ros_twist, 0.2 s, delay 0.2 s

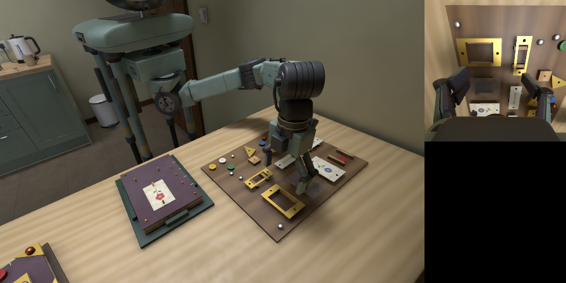R 794 -10 921, -1 -1 -100, -100 9 1, 102. Base. Camera 1003 -375 1324, -66 48 -58, 64 76 -10

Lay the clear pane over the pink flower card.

twist: {linear: {x: 0.040, y: 0.052, z: -0.020}, angular: {x: 0.00, y: 0.00, z: 0.00}}
gripper: {position: 0.102}
cmd_vel: {linear: {x: 0.000, y: 0.000}, angular: {z: 0.00}}
